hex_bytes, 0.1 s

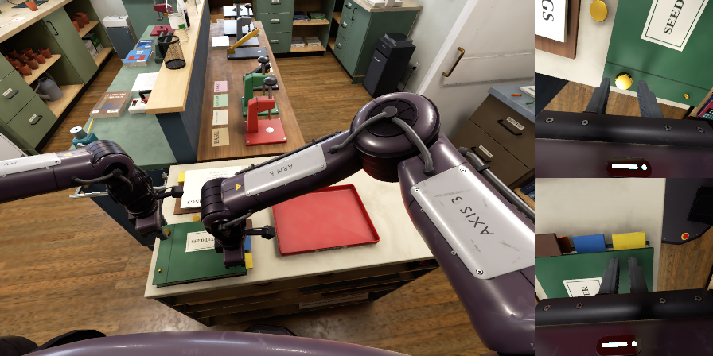R -82 617 221, 0 100 0, 13 0 -99, 13. L -307 597 292, 0 100 0, 32 0 -95, 38. Base. Head 4 50. Camera 663, 0 77 63, 100 0 0

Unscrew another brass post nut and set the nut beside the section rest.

800800800800800800E207FC8088327FE7FFA2BA84800800800800800
